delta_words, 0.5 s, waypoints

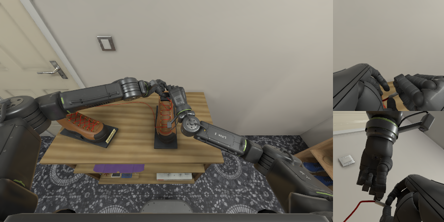R 26 384 446, -10 37 93, -36 -88 31, 0, tips 14 31 90, 16 43 91, 6 37 54, -8 36 48, -18 34 44. L 9 393 441, 73 68 3, -2 6 -100, 7, tips 14 -25 90, 15 -53 92, 5 -37 62, -8 -34 56, -18 -33 50. Base. Head 0 50. Camera 714, 0 77 64, 100 0 0

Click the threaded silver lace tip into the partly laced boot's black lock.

R right 0t501504498i500497498m500500500r500500500l500500500 L right 5 down 6 away 2 tipaway 1 cw 2 close 1t500501500i500500500m500501499r500500500l500500499 B500500500 E500500
